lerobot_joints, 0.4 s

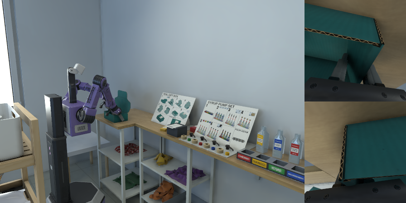R joints 162 6 35 125 -58 -41 96, 468 -86 23, 52 -5 -85, 1 100 -5, 19. L joints 141 38 51 120 -58 -69 88, 481 118 37, 37 -6 -93, 5 100 -5, 36. Torso joints 590. Base. Camera -615 -1943 602, 60 77 -19, 79 -62 0
{"right_j1.pos": 162.4, "right_j2.pos": 5.8, "right_j3.pos": 35.2, "right_j4.pos": 125.2, "right_j5.pos": -57.9, "right_j6.pos": -40.5, "right_j7.pos": 95.5, "right_grip.pos": 20, "left_j1.pos": 141.2, "left_j2.pos": 37.7, "left_j3.pos": 51.0, "left_j4.pos": 120.1, "left_j5.pos": -57.8, "left_j6.pos": -69.0, "left_j7.pos": 88.1, "left_grip.pos": 38, "t1.pos": 590.4, "forward.pos": 0.0, "left.pos": 0.0, "turn_left.pos": 0.0}

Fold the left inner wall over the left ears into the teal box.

{"right_j1.pos": 165.3, "right_j2.pos": 12.9, "right_j3.pos": 40.2, "right_j4.pos": 124.3, "right_j5.pos": -52.1, "right_j6.pos": -52.1, "right_j7.pos": 95.6, "right_grip.pos": 32, "left_j1.pos": 145.1, "left_j2.pos": 36.1, "left_j3.pos": 47.1, "left_j4.pos": 126.8, "left_j5.pos": -74.4, "left_j6.pos": -67.3, "left_j7.pos": 99.5, "left_grip.pos": 22, "t1.pos": 589.7, "forward.pos": 0.0, "left.pos": 0.0, "turn_left.pos": 0.0}
